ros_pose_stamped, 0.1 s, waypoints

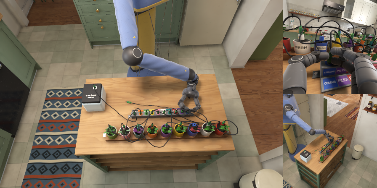R 895 -252 949, 70 -71 -2, -71 -70 7, 3, tips 0 -13 158, 15 11 160, -15 13 160. Base. Camera 1198 -736 2071, -45 23 -87, 52 85 -4
pose: {position: {x: 0.8946, y: -0.2518, z: 0.9492}, orientation: {x: 0.667, y: -0.252, z: 0.637, w: 0.293}}
gripper: {position: 0.0026}
thumb: {thumb_x: 0.0000, thumb_y: -0.0132, thumb_z: 0.1584}
index: {index_x: 0.0152, index_y: 0.0107, index_z: 0.1602}
middle: {middle_x: -0.0152, middle_y: 0.0131, middle_z: 0.1602}
base: {forward: 0.0000, left: 0.0000, turn_left: 0.000}

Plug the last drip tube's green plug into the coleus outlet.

pose: {position: {x: 0.8920, y: -0.2507, z: 0.9306}, orientation: {x: 0.668, y: -0.252, z: 0.637, w: 0.291}}
gripper: {position: 0.0000}
thumb: {thumb_x: 0.0000, thumb_y: 0.0094, thumb_z: 0.1424}
index: {index_x: 0.0152, index_y: -0.0079, index_z: 0.1485}
middle: {middle_x: -0.0152, middle_y: -0.0076, middle_z: 0.1487}
